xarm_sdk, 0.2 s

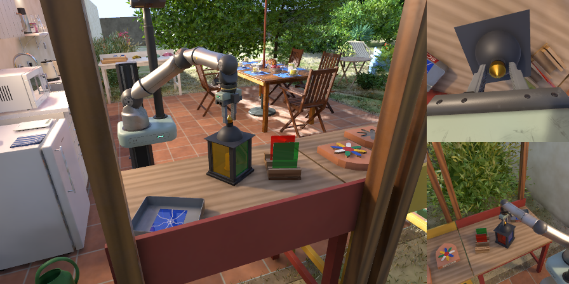R 546 376 267, 0 0 -100, -42 91 0, 40. Camera 1560 -10 649, -87 27 -41, 31 95 -4
arm.set_servo_cartesian([545.9, 375.5, 267.1, 179.9, 0.0, -155.1])
arm.set_gripper_position(310)

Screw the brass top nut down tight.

arm.set_servo_cartesian([546.0, 375.5, 267.1, 179.9, 0.0, -148.6])
